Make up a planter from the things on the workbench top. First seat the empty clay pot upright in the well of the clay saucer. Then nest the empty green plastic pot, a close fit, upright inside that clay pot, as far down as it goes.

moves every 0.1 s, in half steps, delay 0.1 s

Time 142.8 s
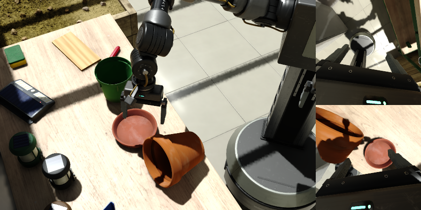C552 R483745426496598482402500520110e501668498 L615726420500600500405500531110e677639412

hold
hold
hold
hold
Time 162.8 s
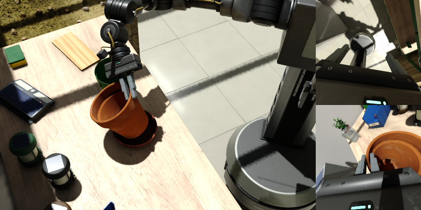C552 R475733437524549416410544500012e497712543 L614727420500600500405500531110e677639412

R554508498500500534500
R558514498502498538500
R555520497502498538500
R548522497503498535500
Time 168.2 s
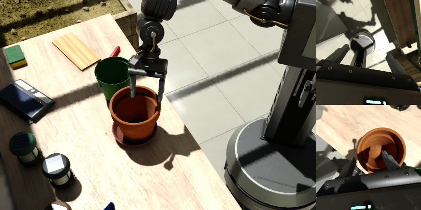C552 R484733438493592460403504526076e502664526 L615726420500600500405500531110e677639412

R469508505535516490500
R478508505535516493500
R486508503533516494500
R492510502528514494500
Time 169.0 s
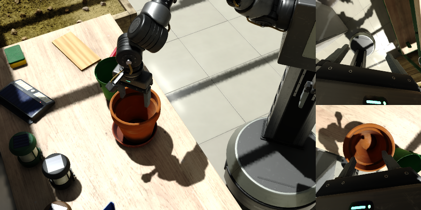C552 R476736438501600501410500544076e511653491 L615726420500600500405500531110e677639412

hold
hold
hold
R499504498
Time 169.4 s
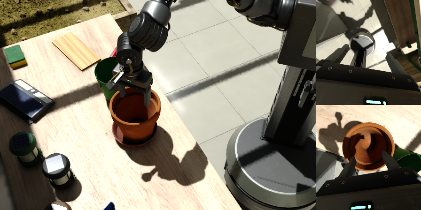C552 R476736439500600500410500544076e510653491 L615726420500600500405500531110e677639412

R497504499
R497502499
hold
hold
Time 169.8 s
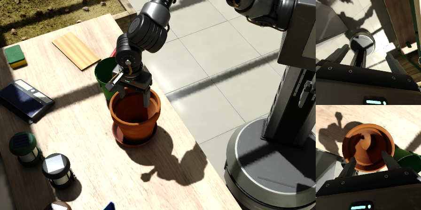C552 R475737439500600500410500544076e510653491 L615726420500600500405500531110e677639412

R503524501501500502500
R503550501501502502500
R503576501
R500588500498502501508
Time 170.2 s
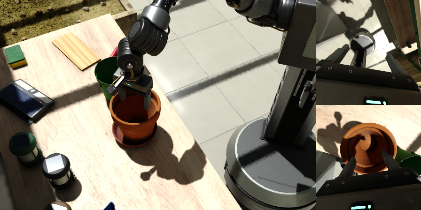C552 R476742439500600501411499545076e509655491 L615726420500600500405500531110e677639412

R500580500
R500560500500500500534
R502532499
R503514501
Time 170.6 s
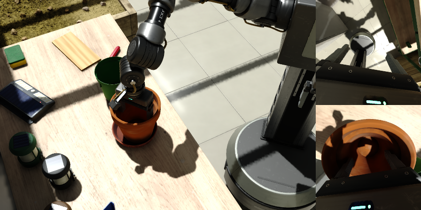C552 R475758439500600501411499546095e504664490 L614726420500600500405500531110e677639412

hold
R498514501
hold
hold
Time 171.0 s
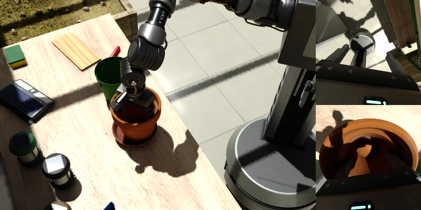C552 R476758439499600500411499546095e504664490 L615726420500600500405500531110e677639412

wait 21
R498506501
R498498501
R498490501
R498484501
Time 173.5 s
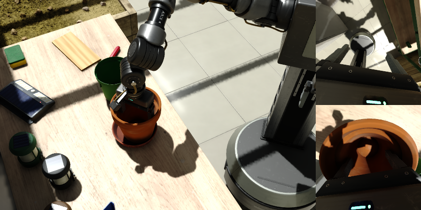C552 R476758439500600501411499546095e504664490 L615726420500600500405500531110e677639412

hold
hold
R506484499
hold
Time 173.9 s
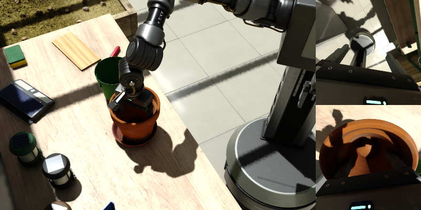C552 R475758439500600501411499546095e504663490 L614726420500600500405500531110e677639412

R504486500
hold
hold
hold
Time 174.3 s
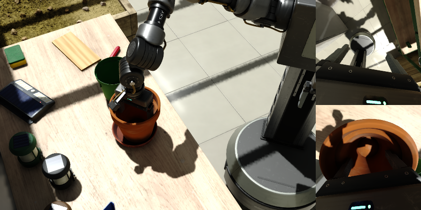C552 R475757439500600501411499546095e504663490 L614726420500600500405500531110e677639412

hold
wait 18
R508486498
R513484495
R522484490
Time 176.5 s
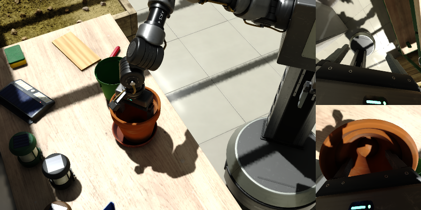C552 R476757438500600501411499546095e504663490 L614726420500600500405500531110e677639412

R529484487
R536486483
R540488481
R534490484
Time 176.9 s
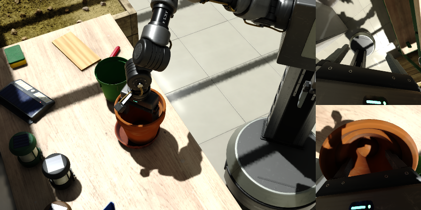C552 R480756436498600501411498546095e505662489 L614726420500600500405500532110e677639412

R527490487
R519490492
hold
R508488498
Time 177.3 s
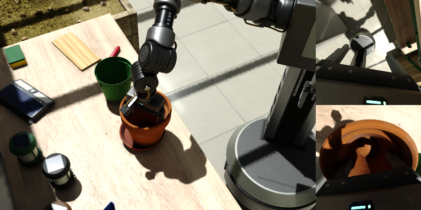C552 R484756433498600501411498546095e506661487 L614726420500600500405500531110e677639412

hold
hold
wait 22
R496488505
R484488509
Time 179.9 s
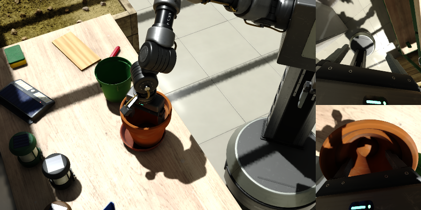C552 R484756433499600501411499546095e506662487 L614726420500600500405500531110e677639412

R483490511
R489494508
R496500505
R501506502
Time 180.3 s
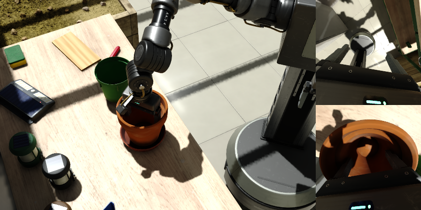C552 R481757435500600501411499545095e505662488 L614726420500600500405500531110e677639412

R505502502
hold
hold
hold
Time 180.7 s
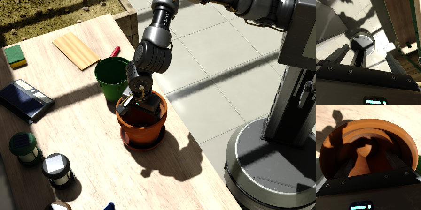C552 R481758435499600500411499546095e505663488 L615726420500600500405500531110e677639412

hold
R501502502500500500483
R501500502
R501498502
R500492500
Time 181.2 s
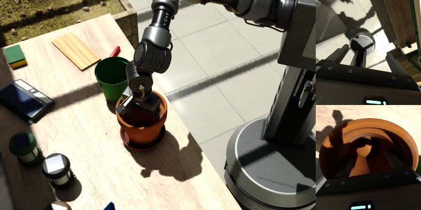C552 R481758435499600500411499546083e505663488 L615726420500600500405500531110e677639412

R500474500
R502452499
R502424499
R498406505
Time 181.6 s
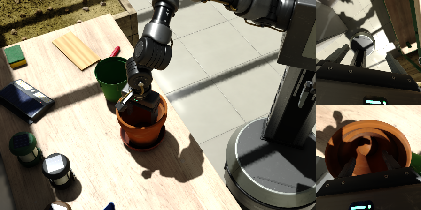C552 R481753435499600500411499545078e506660489 L615726420500600500405500531110e677639412

R485414531
R469436560
R454468584
R447490595
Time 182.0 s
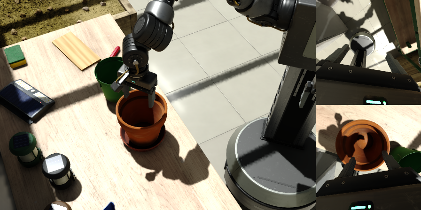C552 R478736441499600500411499545078e510652495 L615726420500600500405500531110e677639412

R446502597
R448504597
R449506596
R449510596
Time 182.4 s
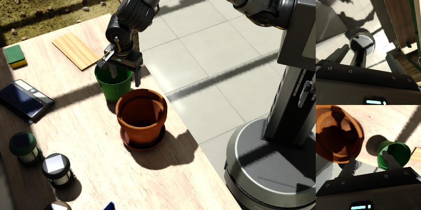C552 R467735461500600500411500546078e507653509 L615726420500600500405500531110e677639412

R453518589
R459524579
R470526555
R484526529
